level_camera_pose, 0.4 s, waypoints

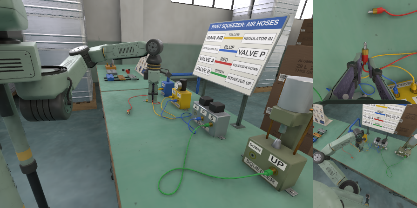R -7 281 752, -1 100 0, -5 0 100, 13. Base. Camera 382, 2 38 92, 100 -4 0
R498570438499600500495500600013 B500500500

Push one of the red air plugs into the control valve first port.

R509570431500600501574500567000
